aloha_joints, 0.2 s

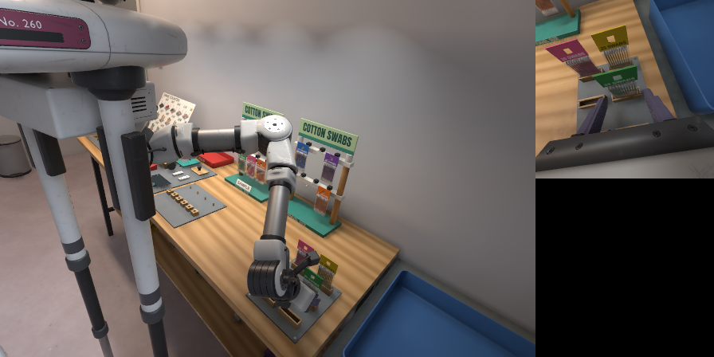R joints 51 101 119 111 115 97 33, 315 -488 853, 67 -21 -71, -30 -95 0, 65. Torso joints 660. Base. Camera -168 -572 1404, 81 37 -45, 46 -88 10
[0.885, 1.767, 2.068, 1.939, 2.014, 1.685, 0.578, 0.59, 0.660, 0.000, 0.000, 0.000]

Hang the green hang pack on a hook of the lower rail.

[0.870, 1.760, 2.090, 1.927, 2.041, 1.662, 0.587, 0.59, 0.660, 0.000, 0.000, 0.000]
